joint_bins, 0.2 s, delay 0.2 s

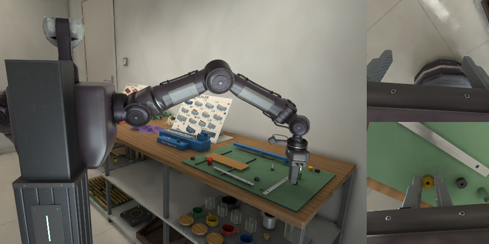R joints 22 120 -91 61 -36 52 -16, 37 -805 820, 0 -1 -100, 97 -25 0, 20. L joints 23 -5 7 77 -37 -103 32, 554 185 648, 0 0 -100, 0 -100 0, 110. Torso joints 578. Base. Camera -784 -336 1237, 97 -6 -23, -6 -100 2

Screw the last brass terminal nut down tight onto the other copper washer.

120 138 141 150 132 121 114 0 128 128 128 128 128 128 128 255 128 128 128 128
